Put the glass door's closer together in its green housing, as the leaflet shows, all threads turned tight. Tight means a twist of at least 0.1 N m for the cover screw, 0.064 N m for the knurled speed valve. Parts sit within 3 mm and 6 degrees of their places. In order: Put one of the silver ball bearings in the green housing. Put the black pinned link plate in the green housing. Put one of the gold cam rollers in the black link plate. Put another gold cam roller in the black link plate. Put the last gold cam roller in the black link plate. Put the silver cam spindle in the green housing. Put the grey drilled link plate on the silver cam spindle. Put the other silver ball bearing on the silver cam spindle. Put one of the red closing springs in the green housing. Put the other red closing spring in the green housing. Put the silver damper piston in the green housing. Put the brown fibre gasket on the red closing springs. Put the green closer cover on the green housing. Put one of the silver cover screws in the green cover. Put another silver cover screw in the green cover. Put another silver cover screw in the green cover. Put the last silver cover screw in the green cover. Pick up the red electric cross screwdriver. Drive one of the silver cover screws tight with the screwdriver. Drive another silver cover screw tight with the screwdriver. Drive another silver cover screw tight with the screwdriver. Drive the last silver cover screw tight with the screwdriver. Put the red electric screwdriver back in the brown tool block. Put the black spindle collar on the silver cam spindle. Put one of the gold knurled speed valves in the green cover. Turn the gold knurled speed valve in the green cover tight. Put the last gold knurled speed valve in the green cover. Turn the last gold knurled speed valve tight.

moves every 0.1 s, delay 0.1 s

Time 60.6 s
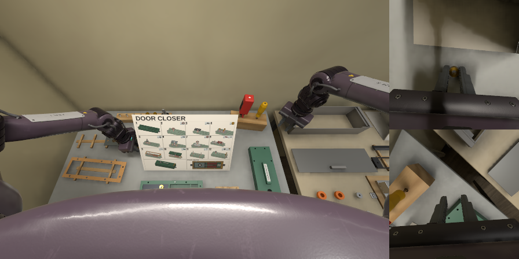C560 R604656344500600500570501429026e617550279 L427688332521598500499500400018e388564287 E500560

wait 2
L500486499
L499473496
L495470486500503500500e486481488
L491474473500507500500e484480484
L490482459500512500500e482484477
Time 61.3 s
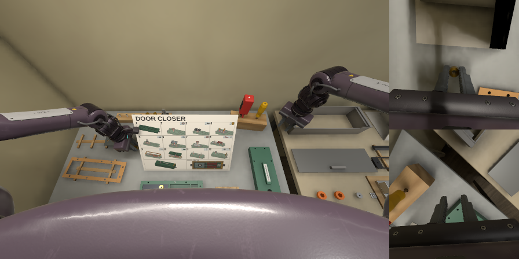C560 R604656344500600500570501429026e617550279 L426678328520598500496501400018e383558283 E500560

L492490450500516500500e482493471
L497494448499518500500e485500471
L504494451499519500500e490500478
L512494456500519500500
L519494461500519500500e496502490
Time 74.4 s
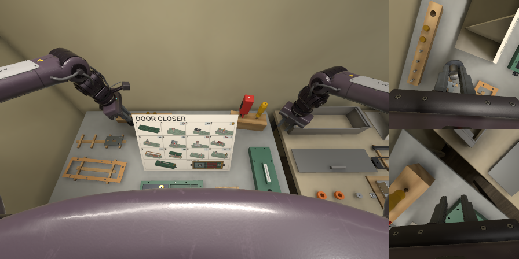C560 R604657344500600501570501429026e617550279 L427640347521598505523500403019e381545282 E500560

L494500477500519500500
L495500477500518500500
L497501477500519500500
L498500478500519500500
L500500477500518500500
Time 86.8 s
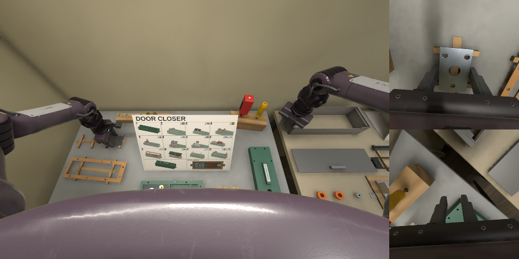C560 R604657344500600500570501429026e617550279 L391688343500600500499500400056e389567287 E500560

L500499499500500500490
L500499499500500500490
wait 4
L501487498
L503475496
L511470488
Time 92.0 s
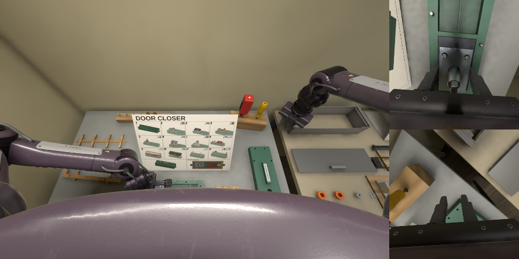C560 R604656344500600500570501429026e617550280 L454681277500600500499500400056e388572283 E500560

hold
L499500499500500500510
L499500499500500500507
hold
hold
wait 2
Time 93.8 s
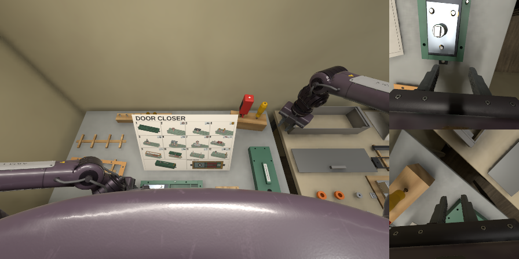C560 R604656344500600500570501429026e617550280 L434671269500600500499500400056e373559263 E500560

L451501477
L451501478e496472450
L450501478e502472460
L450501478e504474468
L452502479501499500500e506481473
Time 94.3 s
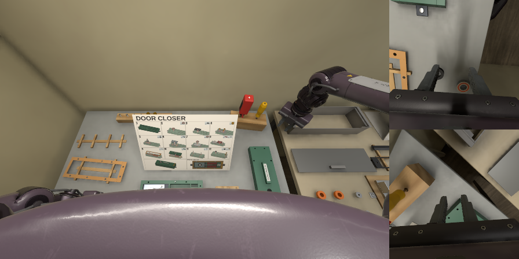C560 R604657344500600500570501429026e617551281 L406672258500600500499500400056e368543232 E500560

L457505481
L465510483
L477517489500500501500
L490521495
L498514499
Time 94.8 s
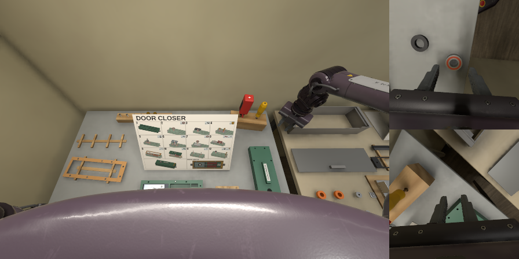C560 R604656345500600501570501429026e617550281 L388678250500600500500500400056e369538226 E500560

hold
hold
hold
L500500498
L500502499
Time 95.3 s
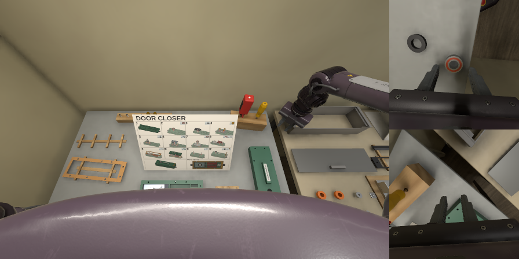C560 R604657344500600501570501429026e617550280 L388681250500600500500500400056e368540229 E500560

L500509500
L501515499
L502515499
L501512499
L500506499
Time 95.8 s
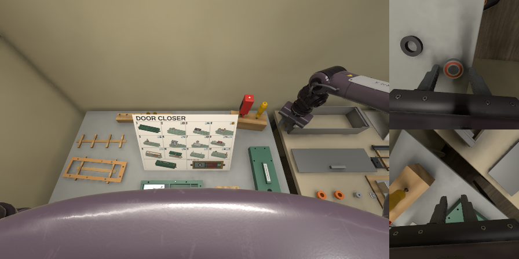C560 R604657344500600500570501429026e617550280 L388687250500600500500500400056e368545234 E500560

L500502499
hold
L501499499500501500460
L500499499500500500460
L500500499500500500460
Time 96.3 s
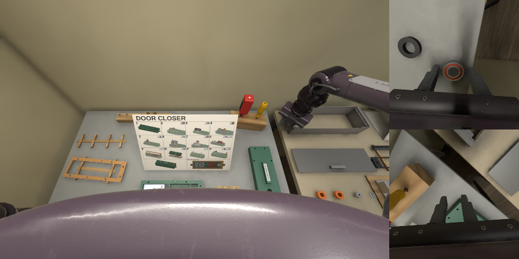C560 R604656344500600501570501429026e617550280 L388688250500600500499500400056e368546236 E500560

hold
L500499499500500500460
L500499499500500500490
L500499500500500500490
L501500499500500500490
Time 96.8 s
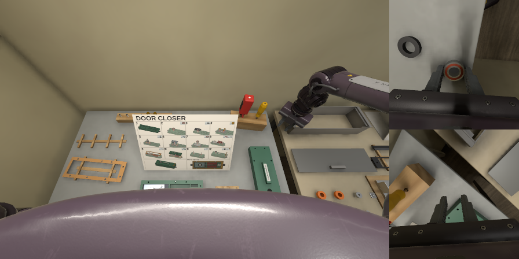C560 R604657344500600500570501429026e617550280 L388688250500600500499500400039e368546236 E500560

hold
L500499499
hold
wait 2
L503487500
L507475502e502481483
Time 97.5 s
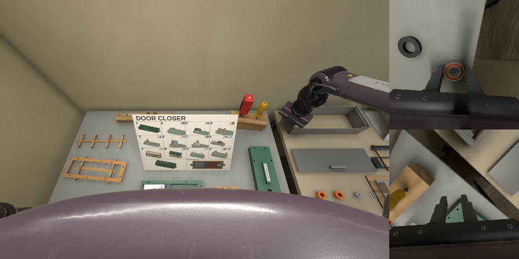C560 R604657344500600500570501429026e617550280 L388688250500600500499500400039e368546236 E500560

L518473506e502483487
L531476511
L539479516
L543482519
L545483519
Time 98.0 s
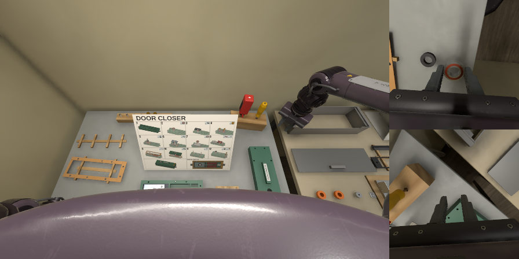C560 R604657344500600501570501429026e617551281 L400675255500600500499500400039e368540231 E500560

L546483519
L546483518
L545482518
L545482518
L545483518
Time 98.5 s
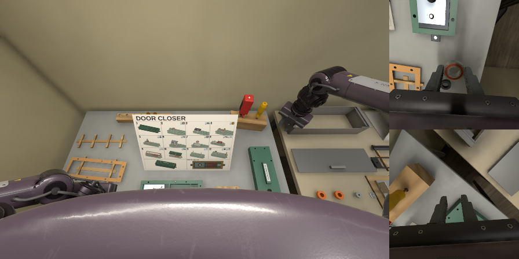C560 R604657344500600500570501429026e617550280 L426665265500600500499500400039e368550243 E500560

L545483518e519531563
L543484518e527527566
L536490515e529521556
L529499510
L517510505
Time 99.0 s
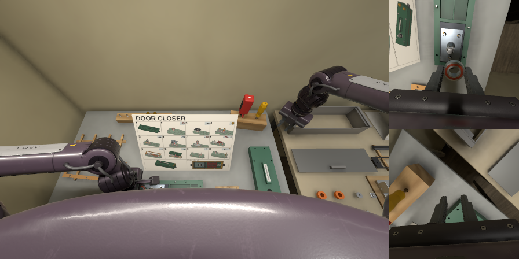C560 R604657344500600500570501429026e617550280 L449657275500600500499500400039e378565273 E500560

L507518501
L501513499
L499504499
hold
hold
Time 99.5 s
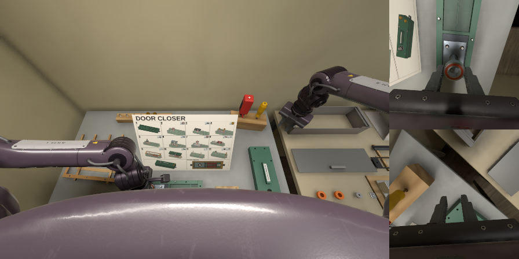C560 R604656344500600501570501429026e617550280 L454662277500600500499500400039e384570279 E500560

L499505499
L499510499
L500511499
L499509499
L499507499
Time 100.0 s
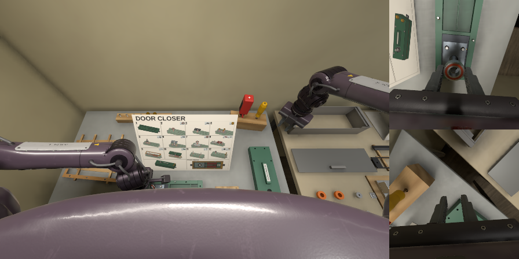C560 R604657344500600500570501429026e617550280 L454666277500600500499500400039e384571278 E500560

L499506499
hold
hold
hold
L499510499
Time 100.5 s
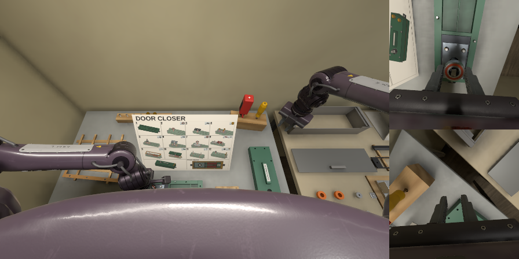C560 R604657344500600500570501429026e617550280 L454669277500600500499500400039e384572278 E500560

L499521499
L500521499
L500516499
L499509498
hold
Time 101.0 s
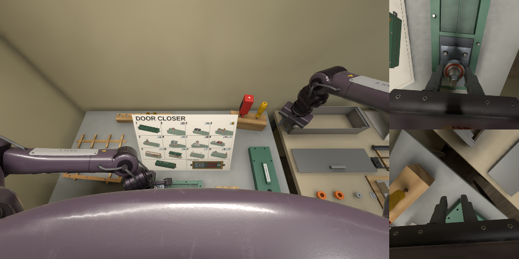C560 R604657344500600500570501429026e617550280 L454677277499600500499500400039e385576277 E500560

hold
hold
L499500499500500500510
L499500499500500500508
hold
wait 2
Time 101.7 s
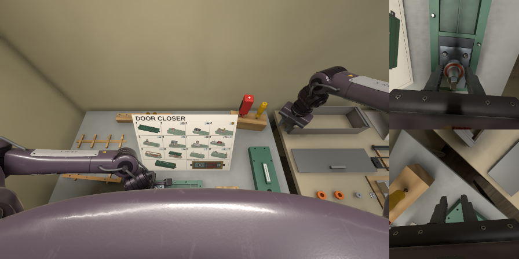C560 R604657344500600500570501429026e617550280 L454678277500600500499500400047e385576277 E500560

hold
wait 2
R509494499 L500493499
R519489499 L501485499
R528485498 L504480499500499500500e502494507
R532482498 L511480500500497499500e506496512
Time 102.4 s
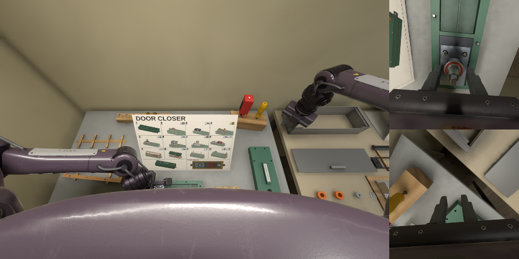C560 R609654344500600500570501429026e618549278 L455675277500600500499500400047e385575277 E500560

R530483499 L523488502500495498500
R522487499 L534498504500493497500
R512493499 L541504504500492497500
L544505505501491497500
L545505505501491496500
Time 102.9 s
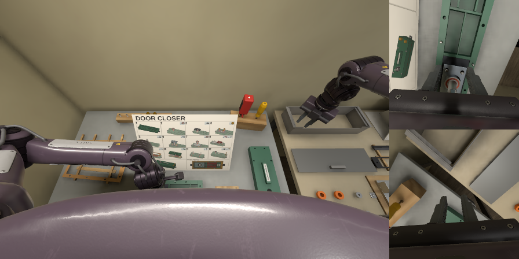C560 R622647344499600501570501429026e620547275 L469670279504600500510500400047e395580286 E500560

L543506504501491496500
L536505503501492497500e529512511
L527503502500495497500e522507508
L514501501500497498500
hold
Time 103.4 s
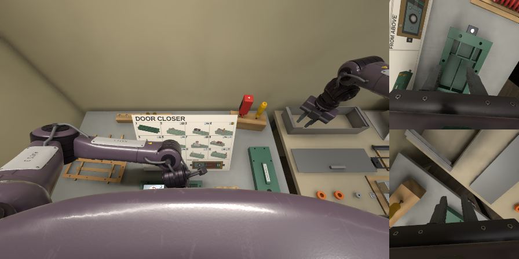C560 R622648344500600501570501429026e619547275 L490673281509600502525500403047e411589292 E500560

hold
hold
hold
hold
R500499499
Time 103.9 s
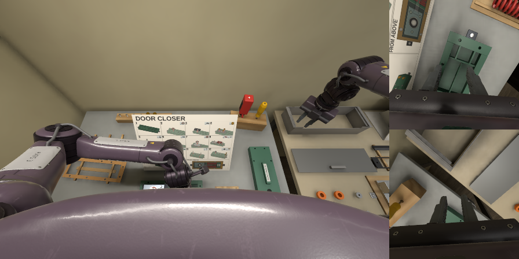C560 R622647344500600501570501429026e620547275 L492673281510599502526499403047e412589292 E500560

hold
hold
hold
B500501496
B499505486
B497510472
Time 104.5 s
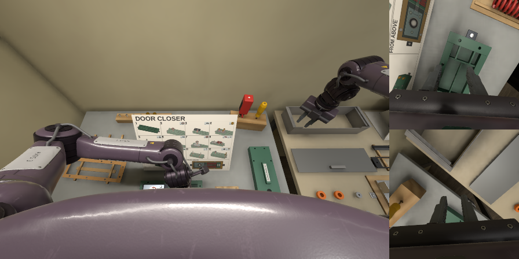C560 R622648344500600500570501429026e619547275 L491673281510599502526499403047e412589292 E500560

B496515459
B496519447
B496522438
B495524432
B495526429
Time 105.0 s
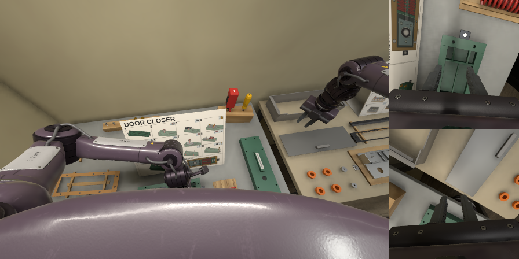C560 R622647344500600501570501429026e619547275 L491673281510599502526500403047e412589292 E500560

B495525430
B495524433
B495521439
B496518448
B497514460
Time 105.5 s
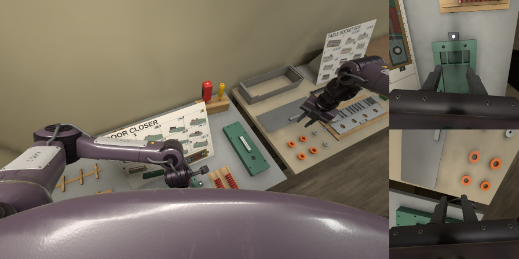C560 R622647344500600501570501429026e620547276 L492673281510599502526499403047e412589293 E500560

B498510473
B499504488
R499499499
hold
hold
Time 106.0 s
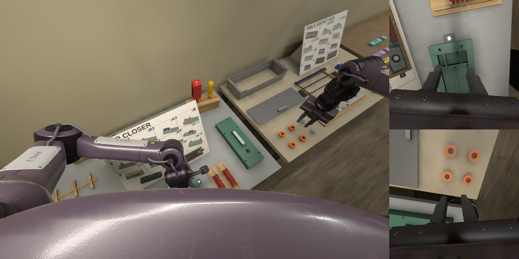C560 R622648344500600501570501429026e620547276 L492673281510599502526499403047e413589293 E500560

hold
hold
hold
hold
hold
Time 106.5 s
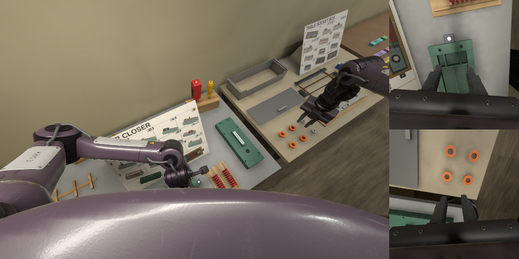C560 R622647344500600501570501429026e620547275 L491673281510599502526499403047e412589292 E500560

hold
L512497501500497499540
L527495502501495498540
L539493504501493497540
L547491505501491496540
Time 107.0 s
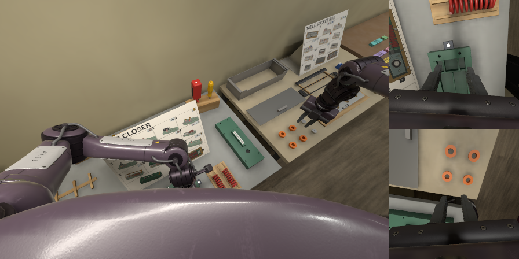C560 R622647344500600500570501429026e620547275 L498672282511599503530499404047e417591293 E500560

L550490506502490496540
L549491506502490496540e543504505
L541496505502492497530
L532502504502494498500
L519512501501496498500
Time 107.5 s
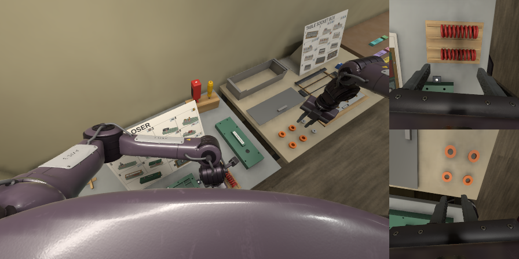C560 R622648344499600500570501429026e619547275 L523669285517598508546499411097e438595296 E500560

L508518500
L501513500
hold
hold
L499499498
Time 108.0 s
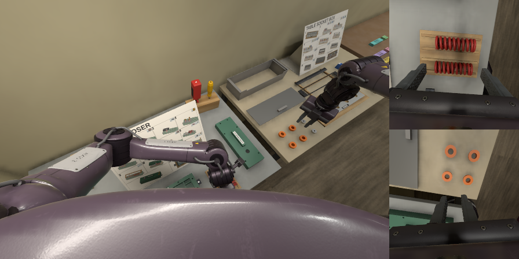C560 R622648344500600501570501429026e619547275 L529675286518598509549499413104e443597294 E500560

hold
hold
hold
L498499498
hold
hold
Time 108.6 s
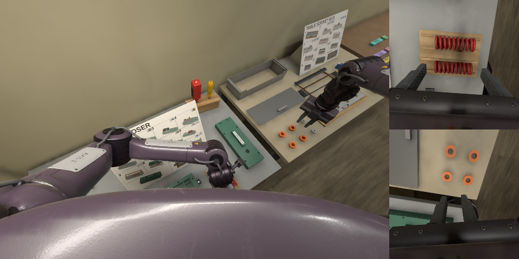C560 R622648344500600500570501429026e619547275 L529675286518598509549499413104e442597294 E500560

hold
L498510499501499500500
L498520499501498500500
L498520499
L499514499
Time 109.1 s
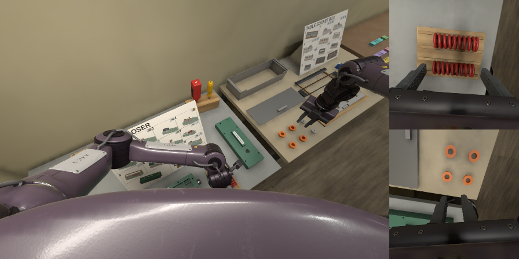C560 R622648344500600500570501429026e619547275 L528680286518598510550500414104e442598293 E500560

L499507499
L499501499
hold
L499500499500500500460
L499500499500500500460
L499499499500500499460
hold
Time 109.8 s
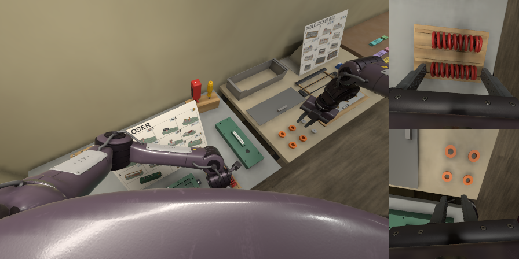C560 R622648344500600500570501429026e619547275 L528683286518598510550500414103e442599292 E500560

L499499499500500500460
L499499499500500500490
L499499499500500500490
L499499499500500500490
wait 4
L498486499500501500500e501495505
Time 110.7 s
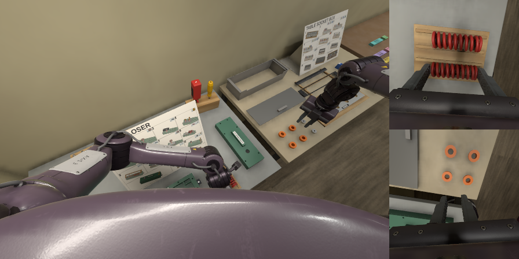C560 R622648344500600500570501429026e619547275 L528683286518598510550500414090e442599292 E500560

L497474498500503500500e499492508
L491475498500507500500
L485482497500512500500
L481488497501516500500
L479494496500518500500
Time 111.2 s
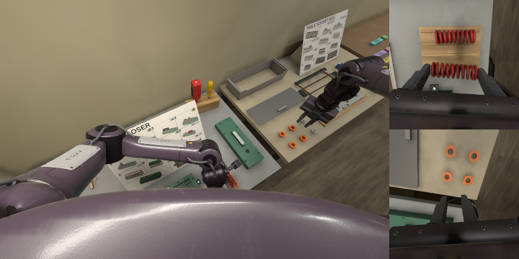C560 R621648344499600500570501429026e619547275 L524673285520598508537500407090e438595295 E500560

L478496495500519500500
L479496495500519500500
L479496496500519500500
L478496496500519500500
L478496495500519500500
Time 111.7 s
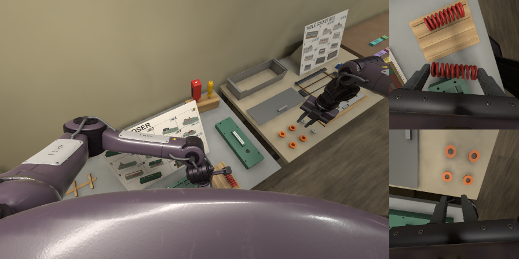C560 R622648344500600500570501429026e619547275 L513671283521598500501500400090e427589298 E500560

L479496495500519500500e485487504
L478496495500518500500e485486504
L478496496500518500500
L478496496500519500500
L478496496500519500500
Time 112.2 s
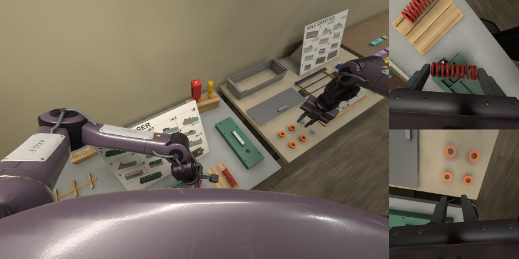C560 R622647344500600500570501429026e619547275 L501669281520598493466500406090e417582299 E500560

L478496496500519500500
L478496495500519500500
L478496496500518500500
L477496496500518500500
L477496496500519500500
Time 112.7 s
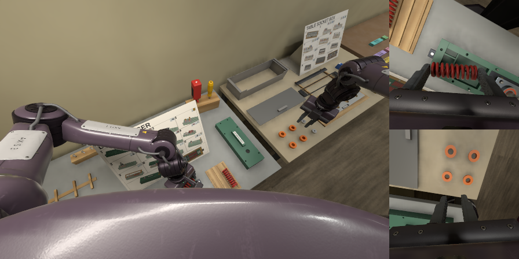C560 R622647344500600500570501429026e620547275 L489667280516598486434500425090e409576299 E500560

L478497496500519500500e492487501
L480501496500516500500
L483506497500513500500
L489515497500509500500
L494520498500505500500
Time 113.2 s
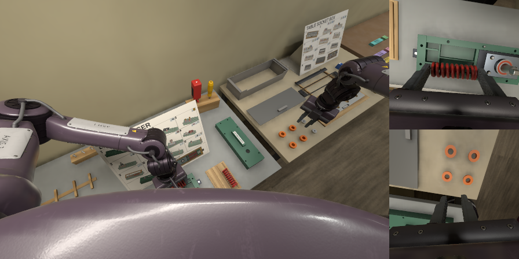C560 R622647344500600500570501429026e620547275 L479669278511598482415500448090e404571298 E500560

L497513499
L499504499
hold
L499499499
hold
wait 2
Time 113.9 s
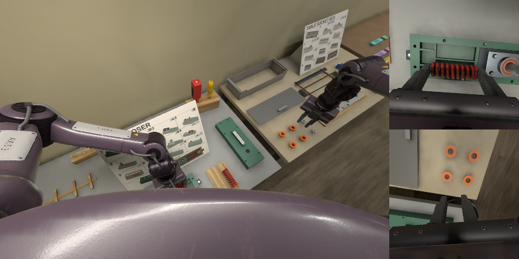C560 R622647344500600500570501429026e620547275 L478674278510598482413500450090e404574297 E500560

L500499500
hold
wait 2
L498506499
L497512498
L497511498
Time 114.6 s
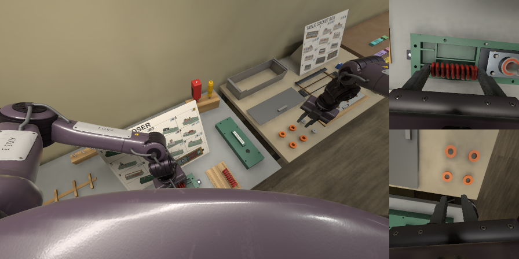C560 R622647344500600500570501429026e620547275 L478675278510598482413500450090e404574297 E500560

L498506498
L499505499
L499505499
L499507499
L499509499
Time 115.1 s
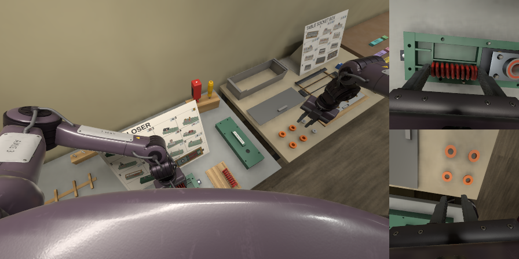C560 R622647344500600500570501429026e620547275 L478679278510598482413500450090e405576296 E500560

L499506499
hold
L499500500
hold
L499500499501499500510
L499500499501499500508
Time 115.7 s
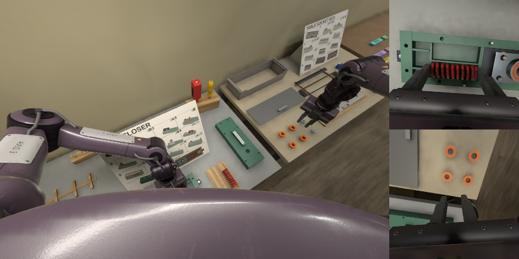C560 R622647344500600501570501429026e620547275 L478682278510598482413500450090e405578296 E500560

L499500499500500500500
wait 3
L499500499
hold
hold
L499489499
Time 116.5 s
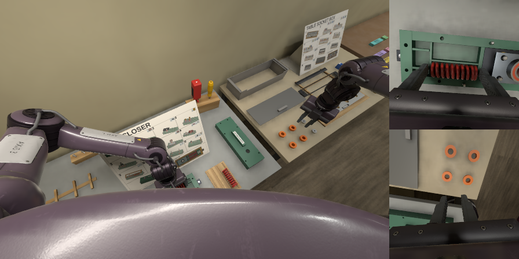C560 R622647344500600500570501429026e620547275 L478682278510598482413500450098e405578296 E500560

L500479499
L504475500500497500500
L508476500500493500507e503489507
L516482503500489500500e510495508
L521491504500486500500
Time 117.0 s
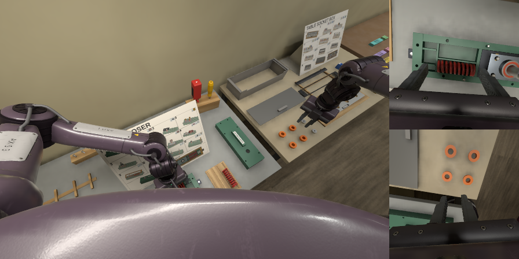C560 R622647344500600500570501429026e620547275 L480672278511598483416500445098e405573298 E500560

L524497504500483500500
L525498504500482500500
L525498505500482500500
L524498505500482500500
L524498504500483499500
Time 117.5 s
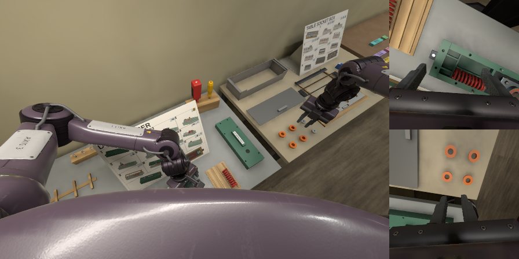C560 R622648344500600500570501429026e620547275 L493670281516598487438500422105e412578300 E500560

L524498505501483499500
L524498505501482500500
L525498505500482500500
L525498505500482500500
L524497505500483500500
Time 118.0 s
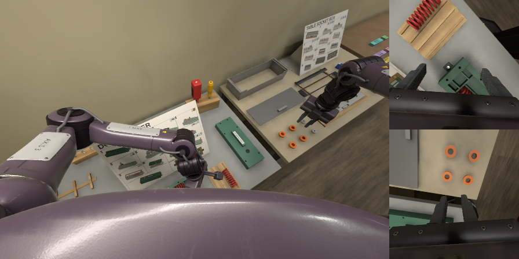C560 R622648344500600500570501429026e620547275 L507669284520598493468500405105e422583301 E500560

L524497505500483500500e523505502
L524498505501482500500e524505502
L524498505501482500500
L524498505500483499500
L524498505500483499500
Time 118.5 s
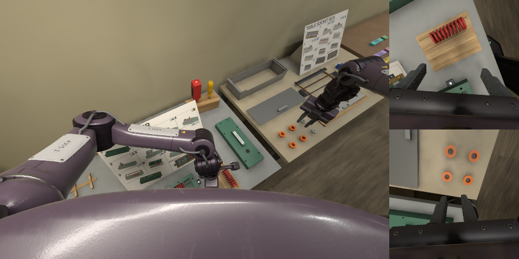C560 R622648344500600500570501429026e619547275 L521668288520598501502500400105e435587301 E500560

L523498505501482500500
L524497505501482500500
L523498504500483500500
L521502504500485500500
L517508504500487500500
